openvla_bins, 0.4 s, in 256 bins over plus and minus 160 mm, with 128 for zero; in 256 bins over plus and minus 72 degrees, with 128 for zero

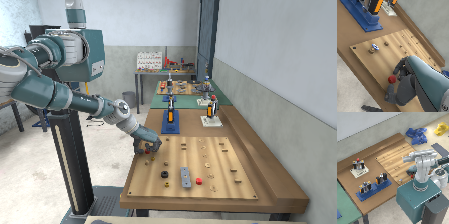R -81 164 756, 0 92 38, 95 -12 29, 18, tips 17 24 107, 17 69 108, 7 44 74, -10 40 66, -21 39 60. Base. Camera 440, 1 -92 -38

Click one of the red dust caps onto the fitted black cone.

128 128 128 128 128 128 23 128 132 128 129 121 128 128 128 128 128 128 128 128 128 128 128 128 128
